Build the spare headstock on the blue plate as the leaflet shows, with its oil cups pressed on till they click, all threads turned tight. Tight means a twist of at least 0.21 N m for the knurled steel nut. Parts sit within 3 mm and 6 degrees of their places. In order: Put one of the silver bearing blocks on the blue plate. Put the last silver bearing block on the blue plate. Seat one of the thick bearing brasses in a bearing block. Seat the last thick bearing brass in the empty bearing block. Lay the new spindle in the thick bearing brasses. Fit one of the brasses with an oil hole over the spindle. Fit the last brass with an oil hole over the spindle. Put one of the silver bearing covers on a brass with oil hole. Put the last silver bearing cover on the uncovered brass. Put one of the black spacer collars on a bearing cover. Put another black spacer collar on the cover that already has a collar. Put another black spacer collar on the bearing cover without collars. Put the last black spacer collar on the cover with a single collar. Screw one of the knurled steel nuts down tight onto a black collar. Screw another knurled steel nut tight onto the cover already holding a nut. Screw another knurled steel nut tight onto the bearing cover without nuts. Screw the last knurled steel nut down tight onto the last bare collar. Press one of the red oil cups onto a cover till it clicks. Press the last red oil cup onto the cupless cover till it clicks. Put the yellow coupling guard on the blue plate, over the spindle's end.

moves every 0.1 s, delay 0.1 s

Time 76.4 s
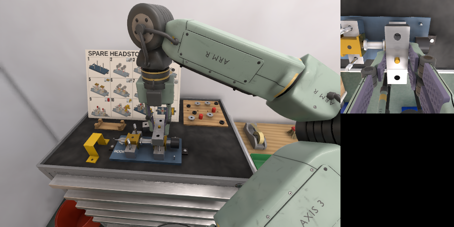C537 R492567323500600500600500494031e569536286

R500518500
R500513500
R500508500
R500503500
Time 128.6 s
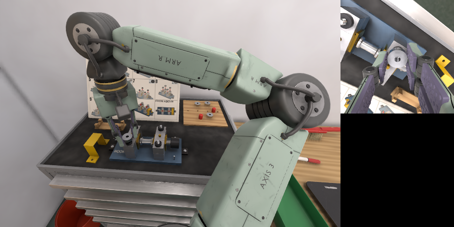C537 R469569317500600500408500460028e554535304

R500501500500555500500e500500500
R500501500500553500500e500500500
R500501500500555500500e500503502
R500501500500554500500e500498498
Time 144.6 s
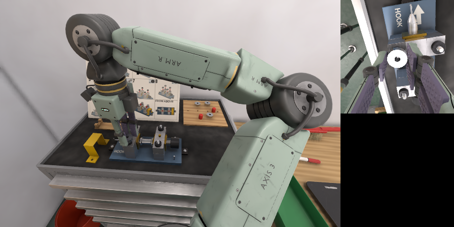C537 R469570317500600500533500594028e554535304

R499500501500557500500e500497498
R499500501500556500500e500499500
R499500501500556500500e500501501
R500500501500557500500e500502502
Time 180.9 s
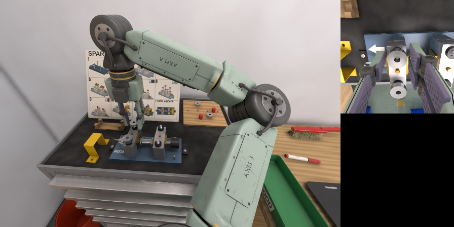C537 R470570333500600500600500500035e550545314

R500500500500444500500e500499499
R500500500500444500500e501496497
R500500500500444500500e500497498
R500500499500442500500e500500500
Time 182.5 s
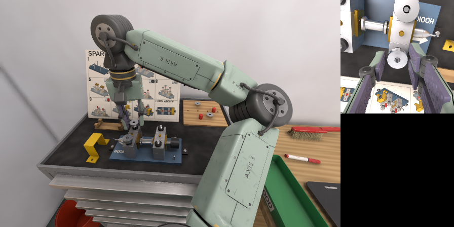C537 R470570333500600500402500481035e551544313

R500500501500443500500e498505504
R500500501500444500500e496510508
R500500500500449500500
R500501500500466500500
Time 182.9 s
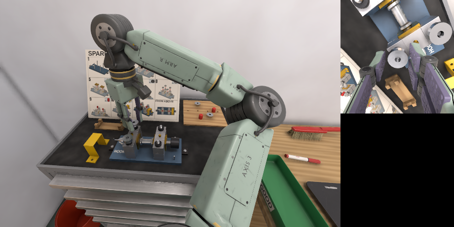C537 R470570333500600500448500415035e550546315

hold
hold
R500500499500500499483
hold
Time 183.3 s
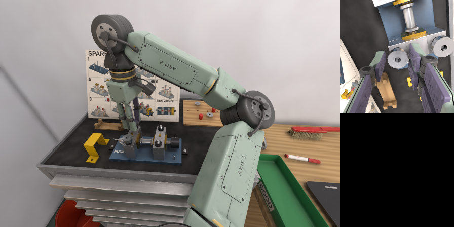C537 R470570333500600500466500406035e548551318

R500500500500500500500
hold
hold
hold
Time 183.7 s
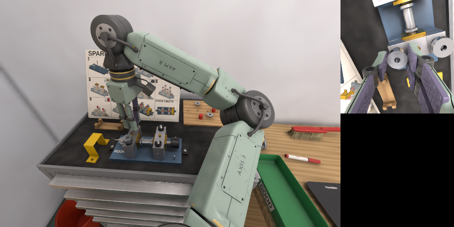C537 R470570333500600500467500406028e548551318

R500500500500504500500
R500500500500524500500
R500500500500544500500e509475482
R500500500500554500500
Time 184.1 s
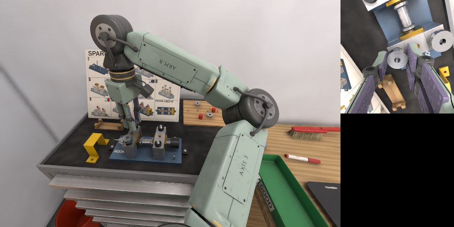C537 R470570333500600500446500416028e549549317

R500500500500557500500
R500500500500556500500
R500500500501555500500e502483485
R500500500501557500500e500494495
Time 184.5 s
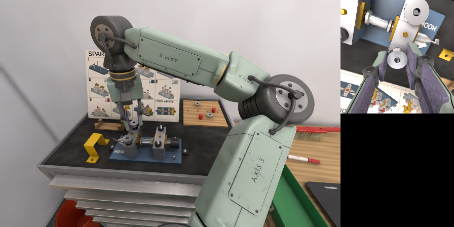C537 R470570333500600500401500484028e552537308

R500500500500556500500e500503502
R500500500500556500500e500502502
R500500500500557500500e500498499
R500500500500556500500e500500500
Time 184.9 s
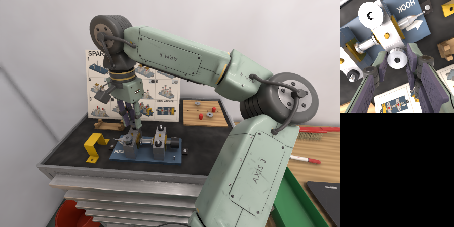C537 R470570333500600500422500562028e552536306

R500500500500556500500e500501501
R500500500500556500500e500502501
R500500500500557500500e500500500
R500500500500557500500e500498498
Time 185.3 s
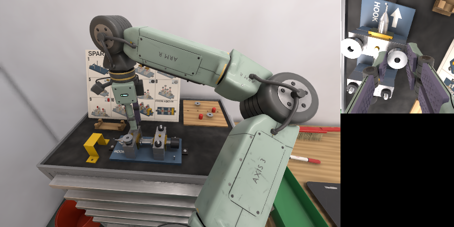C537 R470570333500600500492500600028e552536307

R500500500500558500500e500499500
R500500500500556500500e500501501
R500500500500556500500e500501501
R500500500500557500500e500500500
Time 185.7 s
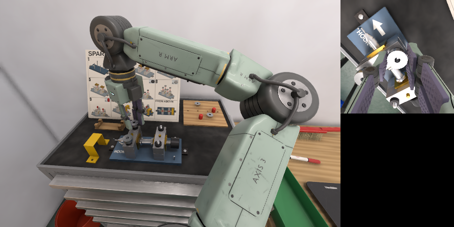C537 R470570333500600500562500579028e552536306

R500500500500556500500e500503502
R500500500500556500500e500501500
R500500500500557500500e500498498
R500500500500557500500e500499499
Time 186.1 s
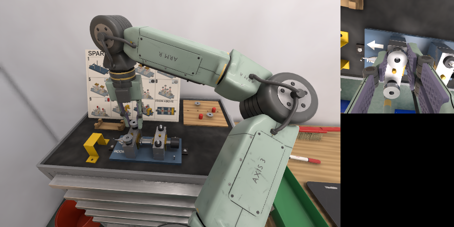C537 R470570333500600500600500497028e552536307

R500500500500557500500e500500500
R500500500500557500500e500502502
R500500500500557500500e500496497
R500500500500556500500e500492494
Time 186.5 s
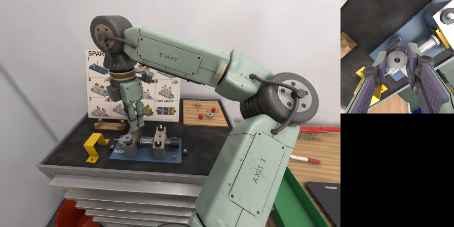C537 R470570333500600500565500424028e552536306

R500500500500553500500e500490492
R500500500500533500500
R500500500500512500500
hold
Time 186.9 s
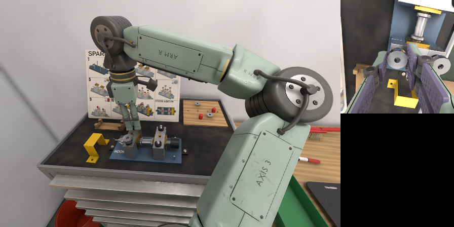C537 R470570333500600500509500400028e552532303

hold
R500500500500500500510
R500500500500500500507
hold
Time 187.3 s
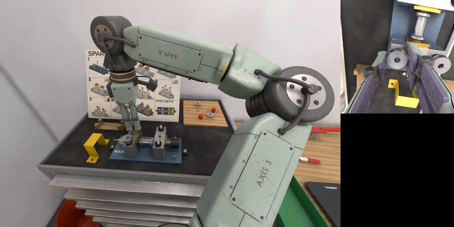C537 R470570333500600500509500400031e552532303

hold
R500499501500487500500
R500499501500465500500e499521517
R500500500500449500500
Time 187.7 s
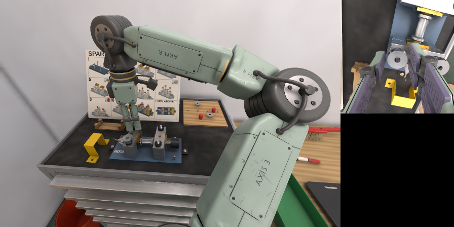C537 R470570333500600500523500403035e552533304

R499501500500444500500
R499501500500445499500e495519516
R500500500500444499500e497509508
R500500499500444500500e499503503
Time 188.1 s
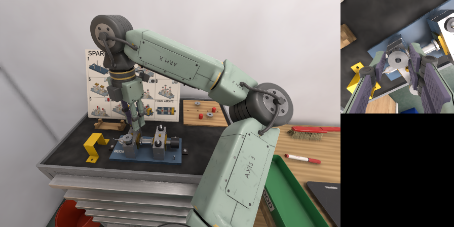C537 R470570333500600500586500450035e551544313

R500500499500443500500e500501501
R500500500500443500500e500499499
R500500500500444500500e500499499
R500500500500444500500e500502501
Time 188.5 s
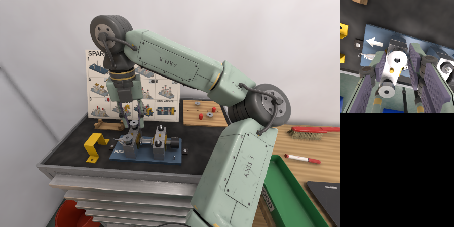C537 R470570333500600500598500521035e550544313

R500500500500443500500e500500500
R500500500500443500500e501497498
R500500500500444500500e502496497
R500500499500443500500e501499499
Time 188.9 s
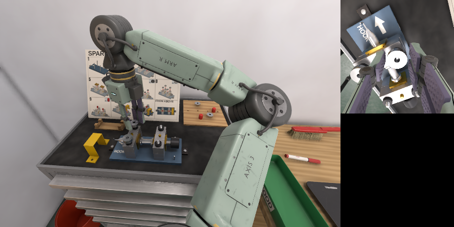C537 R470570333500600500541500591035e550544313

R500500500500444500500e500502501
R500500500500444500500e500502501
R500500500500444500500e500499499
R500500500500444500500e500500500
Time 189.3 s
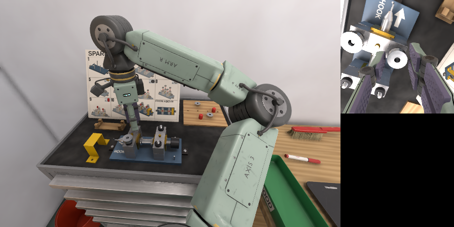C537 R470570333500600500469500595035e551544313

R500500500500444500500e499502502
R500500500500443500500e500502501
R500500500500443500500e500499499
R501500500500444500500e500499499
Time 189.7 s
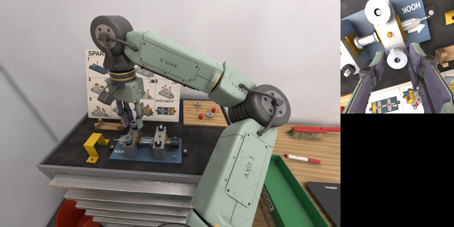C537 R470570333500600500405500531035e551545313

R501500500500444499500e500497498
R500500501500443500500e500498499
R500500501500444500500e500499500
R500500500500443500500e497510508
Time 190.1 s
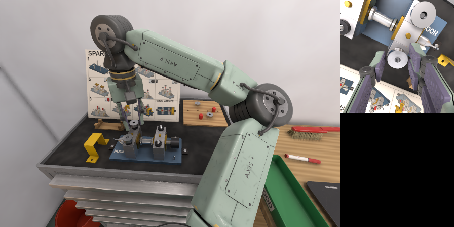C537 R470570333500600500413500451035e551544313

R500500500500444500500
R499500500500457500500
R500501500500478499500
Re499499500
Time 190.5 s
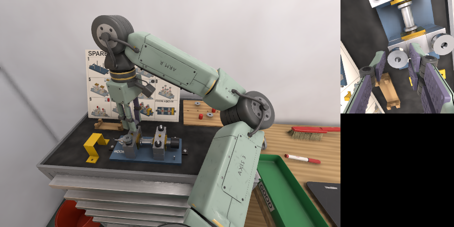C537 R470570333500600500465500406035e549551318

R500500500500500500500
R500500500500500500483
R500500500500500500500
hold
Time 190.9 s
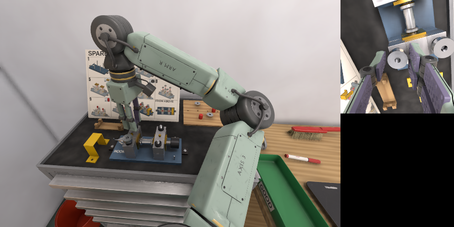C537 R470570333500600500467500406032e548551318

hold
hold
hold
R500500500500513500500
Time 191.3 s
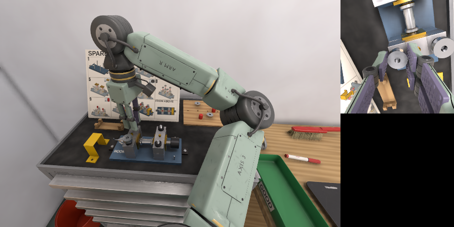C537 R470570333500600500467500406028e548551318

R500500500500535500500
R500500500500550500500e509473480
R500500500500556500500
R500500500500557500500
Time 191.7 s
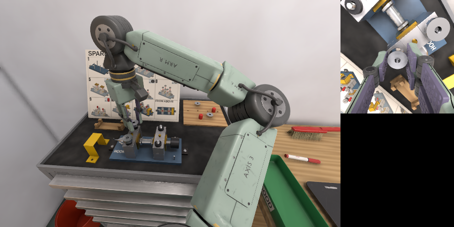C537 R470570333500600500423500436028e550545314

R500500500500556500500e503480484
R500500500500557500500e501490492
R500500500500557500500e500495496
R500500500500557500500e500497498
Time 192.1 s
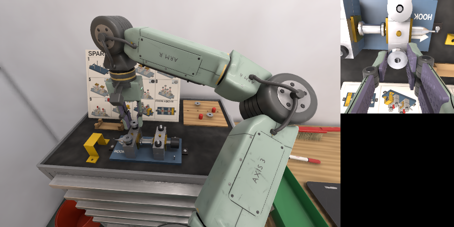C537 R470570333500600500401500514028e552536307

R500500500500557500500e500500500
R500500500500556500500e499503503
R500500500500556500500e499501501
R500500500500556500500e499497498
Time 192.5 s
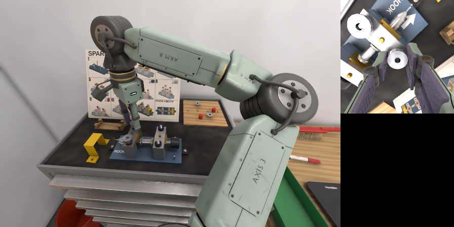C537 R470570333500600500445500583028e552536307

R500500500500556500500e499497498
R500500500500557500500e499499500
R500500500500558500500e499503503
R500500500500556500500e499502502
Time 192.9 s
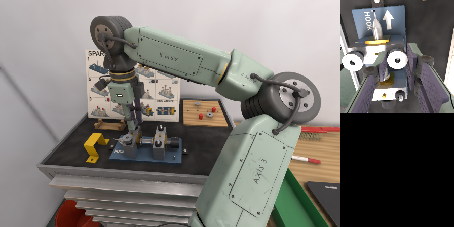C537 R470570333500600500524500597028e552535306

R500500500500556500500e499497499
R500500500500556500500e499499500
R500500500500558500500e499502502
R500500500500556500500e499502502
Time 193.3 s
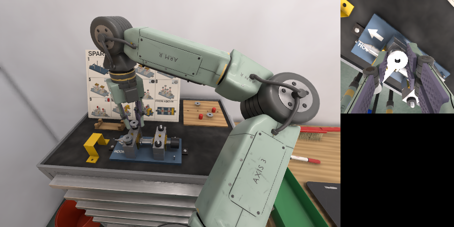C537 R470570333500600500588500547028e552535306

R500500500500557500500e499499500
R500500500500556500500e500497498
R500500500500556500500e500499499
R500500500500556500500e500502502
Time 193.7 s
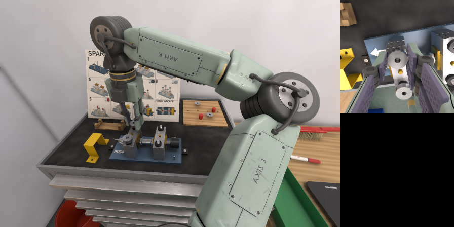C537 R470570333500600500594500465028e552535306

R500500500500556500500e500502502
R500500500500555500500e500493494
R500500500500557500500e500487489
R500500500500544500500e500493494
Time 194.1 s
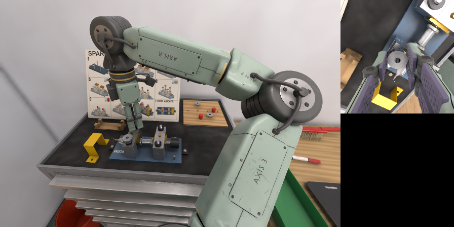C537 R470570333500600500538500408028e552535306

R500500500500522500500
hold
R500500500500501500500
hold
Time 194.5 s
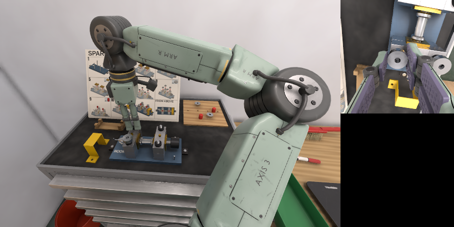C537 R470570333500600500509500400028e552533304

hold
R500500500500500500510
R500500500500500500507
hold
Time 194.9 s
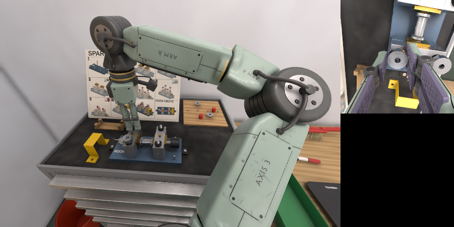C537 R470570333500600500509500400029e552532304

hold
R500500500500488500500
R500500500500467500500e499520517
R500500500500452500500
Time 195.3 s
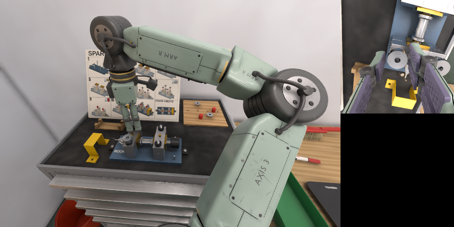C537 R470570333500600500521500402035e552533305

R499500501500448500500
R499500500500448500500e496517514
R500500499500447500500e498508506
R501500500500447499500e499502502
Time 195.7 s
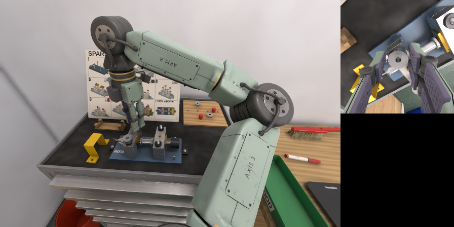C537 R470571333500600500583500444035e551544313

R500500500500447499500e499499500
R499500500500447500500e499501501
R500500500500447500500e500503502
R500500500500447500500e500500500
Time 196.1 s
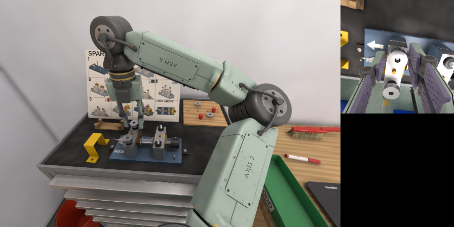C537 R470570333500600500598500518035e551544313

R500500499500447500500e501497497
R500500499500448500500e501498498
R500500500500447500500e500500500
R500500500500447500500e500499500
